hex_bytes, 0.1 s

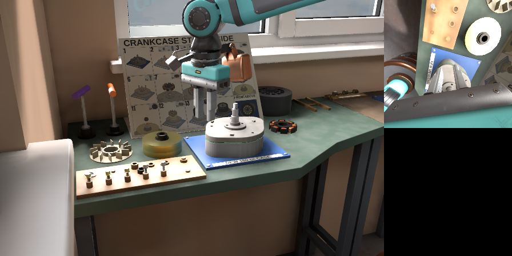R 30 276 804, 1 100 0, -72 0 69, 26. Base. Camera 396, 0 36 93, 100 1 0

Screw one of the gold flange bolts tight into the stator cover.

94888A824809815652CD8800800800
